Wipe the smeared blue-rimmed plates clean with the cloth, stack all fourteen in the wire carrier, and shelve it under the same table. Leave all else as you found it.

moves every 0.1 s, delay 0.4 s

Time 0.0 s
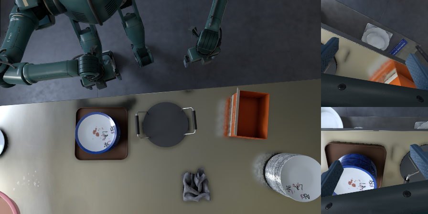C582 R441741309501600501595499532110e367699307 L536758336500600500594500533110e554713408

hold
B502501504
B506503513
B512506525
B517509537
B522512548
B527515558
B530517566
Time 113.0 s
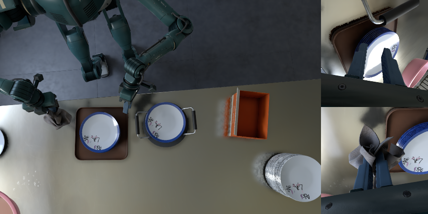C582 R384755282504598483598500522007e311710313 L458765282477575438473434430025e516754370

L474492468499506501500
L480494475499504500500
L487496484499503500500
L495498492
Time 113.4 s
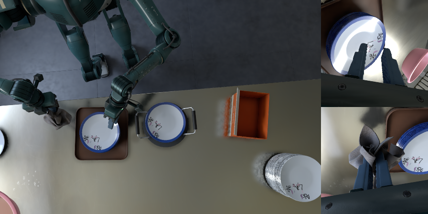C582 R384755282504598483598500522007e311710313 L444762265470575441466434434025e503750355

hold
hold
hold
hold
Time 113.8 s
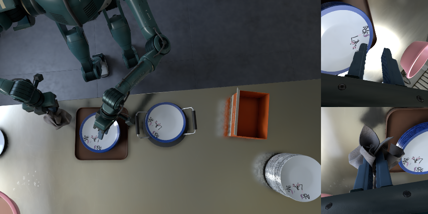C582 R384755282504598483598500522007e311710313 L436759256466574442462433436025e492745347

hold
hold
L501501500
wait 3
L494506498
L488513496
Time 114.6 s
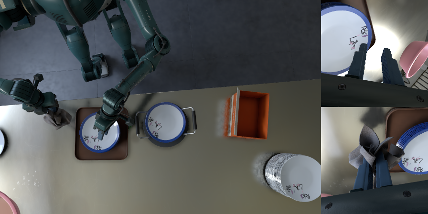C582 R384755282504598483598500522007e311710313 L436759256466574442462433437025e492745346

L480522494
L475529492499500501500
L472534491
L473533492499500501500
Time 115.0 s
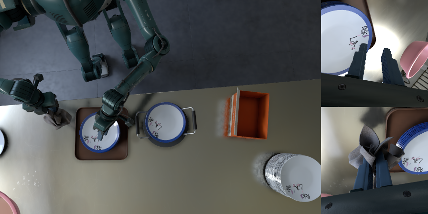C582 R384755282504598483598500522007e311710313 L435761255466574442462433437025e491746346

L481531495
L492527497
L498521499
L500515501
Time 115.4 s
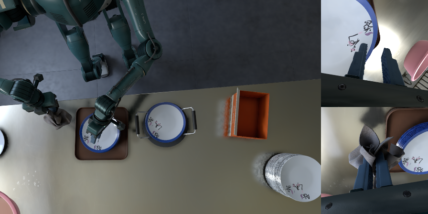C582 R384755282504598483598500522007e311710313 L424774252465573442462432437025e484751345

L503507505
L507505510
L510505513
L511505514
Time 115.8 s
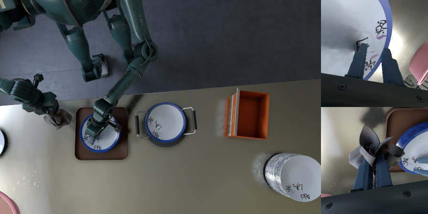C582 R384755282504598483598500522007e311710313 L420785251465573441463431438024e479756345

L510505514
L509504513
L506498511
L503490509501499500500
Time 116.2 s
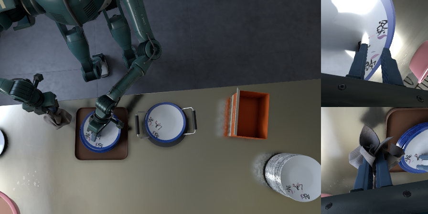C582 R384755282504598483598500522007e311710313 L422785255464572440463430439023e483758347

L501477509498500501500
L502470514497500502500
L511479524494500503500
L520490533491500505500
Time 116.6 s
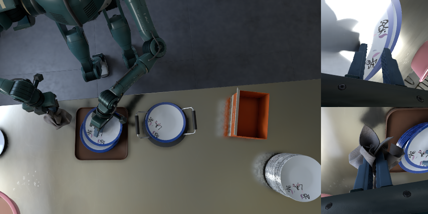C582 R384755282504598483598500522007e311710313 L425784260465572441463431438025e488760350

L525497538490500506500
L525500539490500507500
L525502538490500507500
L524504534490501506500
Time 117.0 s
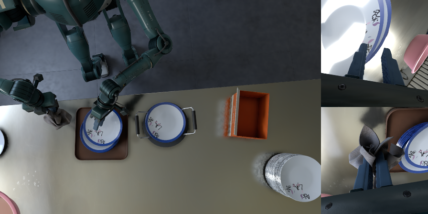C582 R384755282504598483598500522007e311710313 L428774268462566435466425443025e495759354

L518514522491501505500
L510523508493500505500
L501523496495500503500
L495517488
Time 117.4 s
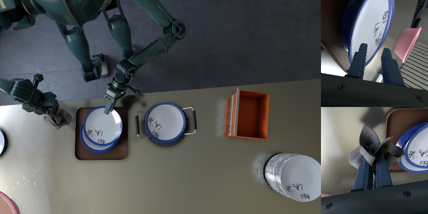C582 R384755282504598483598500522007e311710313 L438774285456551426474414456025e510767374

L493512486
L493508487500500501500
L496504493
hold
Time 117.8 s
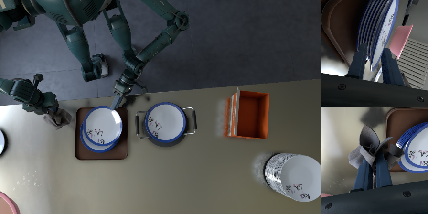C582 R384755282504598483598500522007e311710313 L442782287453541422479409465025e514772387

hold
L500500500500500499476
hold
L499500500500500500500
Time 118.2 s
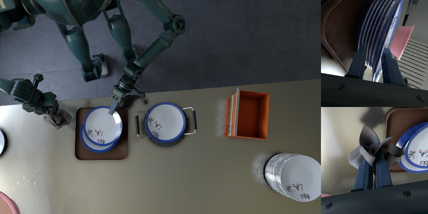C582 R384755282504598483598500522007e311710313 L439785283453541422479409465025e511774384

hold
hold
hold
hold
hold
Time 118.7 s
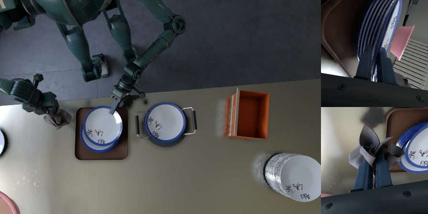C582 R384755282504598483598500522007e311710313 L439784283453541422479409465005e511774383

L501494501499500501500
L502485501497500502500
L504474500495499504500
L505469501494499504500
L511465502495498503500
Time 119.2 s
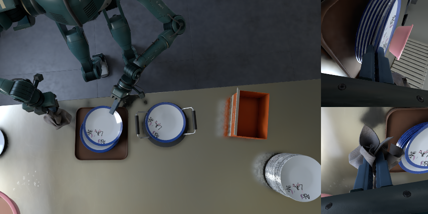C582 R384755282504598483598500522007e311710313 L439784283453540421479408466003e510775383

L520463503498496501500
L531467504499493501500
L540476504499490501500
L546487504499489501500
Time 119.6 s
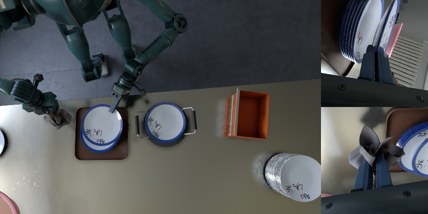C582 R384755282504598483598500522007e311710313 L440775283452534419483406470003e512773384

L549496504499489500500
L551501504499488500500e511495527
L552501505499488500500e510495527
L551501505499488500500
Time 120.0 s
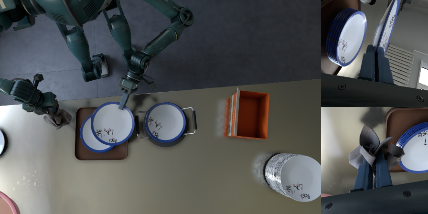C582 R384755282504598483598500522007e311710313 L456761285463532413488405470003e519767388

L550501505500488501500
L547501505500489500500
L544501504499490500500
L533500503499492500500
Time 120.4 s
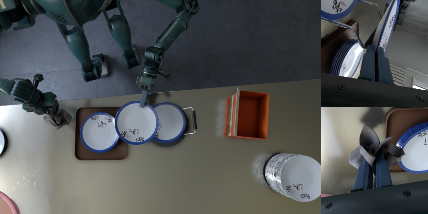C582 R384755282504598483598500522007e311710313 L478761287479532408493405469003e524763400

L521500502499495500500
L510500501
hold
L500499500
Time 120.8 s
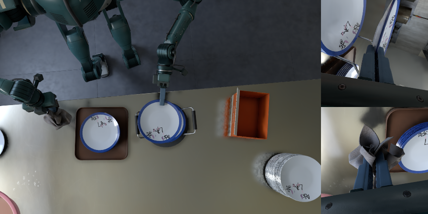C582 R384755282504598483598500522007e311710313 L498762289493532406499405468003e528759409

hold
hold
hold
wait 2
L499498500
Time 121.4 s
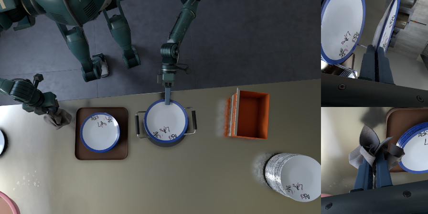C582 R384755282504598483598500522007e311710313 L502762290496532405499405468003e529758411

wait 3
L500507499502500500500
L500515498505499500500
L500524497506500499500
L500529497506500499500
L500528498505500500500
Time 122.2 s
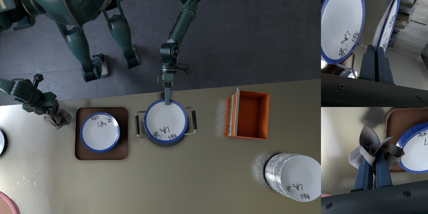C582 R384755282504598483598500522007e311710313 L502762290496532405499405468003e529758411

L500523499503500500500
L499516500
L500511500500500500513
L500505500
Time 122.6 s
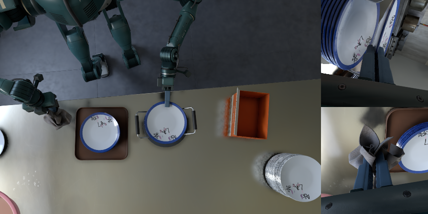C582 R384755282504598483598500522007e311710313 L502772289497541409499409459003e528760409

L500502501
hold
hold
hold
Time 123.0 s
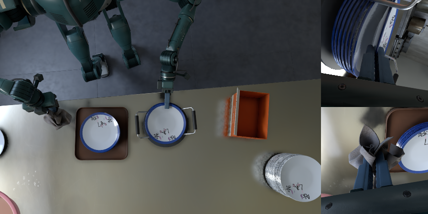C582 R384755282504598483598500522007e311710313 L502780288497544410498410456008e526762408

L500500506508500500500
L499501512515500499500
L499501514518500499500
L500502514518500499508
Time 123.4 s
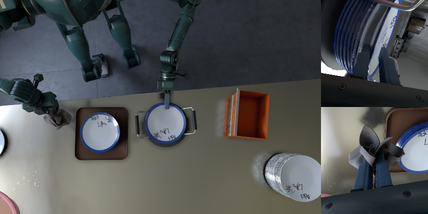C582 R384755282504598483598500522007e311710313 L502780289497544410498410456016e526762409

L500495516517500499500
L497486517514501500500
L483481513510504500500
L467482507506507499500
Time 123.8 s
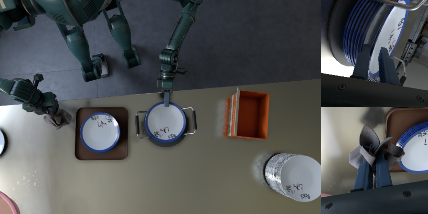C582 R384755282504598483598500522007e311710313 L502780292497559419498419441015e528757406

L454485500503509499500
L448488495500511500500
L447490489499511500500
L449490482499511500500
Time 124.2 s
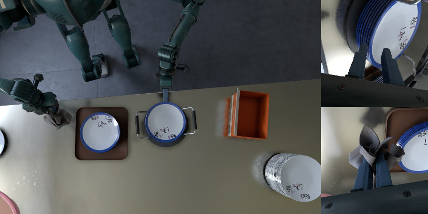C582 R384755282504598483598500522007e311710313 L499775299496574433496433426024e530753402

L453490473499510501500
L458491466500509501500
L462492462500508500500
L464492460499508500500
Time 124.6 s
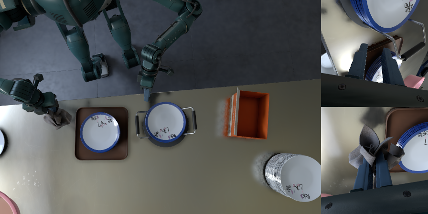C582 R384755282504598483598500522007e311710313 L477770297487576436484435426024e525755388

L465492459499507500500
L466492459499507501500
L467493459499507501500
L470494463499507500500
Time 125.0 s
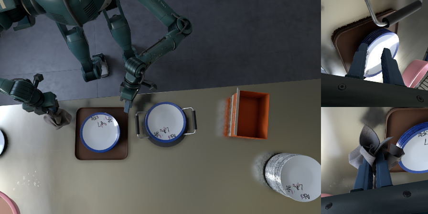C582 R384755282504598483598500522007e311710313 L458766283477575438474434429024e514755368

L477495472499505500500
L485496481499503501500
L494498490
hold
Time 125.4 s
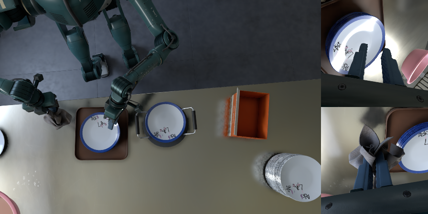C582 R384755282504598483598500522007e311710313 L443763264470575441467434433024e499751353

hold
hold
hold
hold
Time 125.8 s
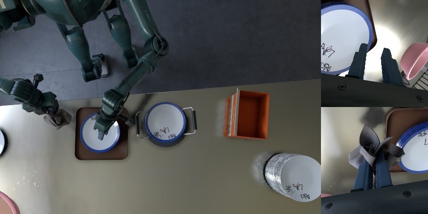C582 R384755282504598483598500522007e311710313 L436761255467575442463433435024e491747346

hold
L501501500
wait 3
L495505498
L488513496
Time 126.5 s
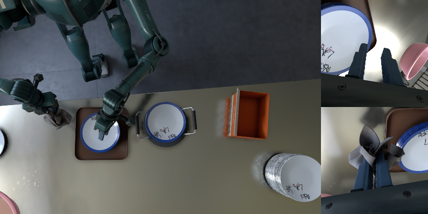C582 R384755282504598483598500522007e311710313 L436761255467574442463433435024e491748346

L480523494499501500500
L474529492
L472532491499500500500
L474532491498500500500
L482531494
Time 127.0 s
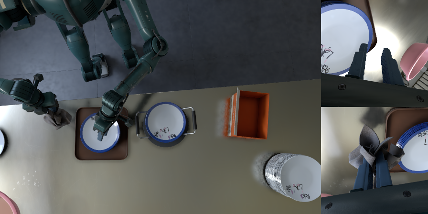C582 R384755282504598483598500522007e311710313 L434764254467574442463433435024e489749346

L492527497
L498521499
L500514501
L503507506
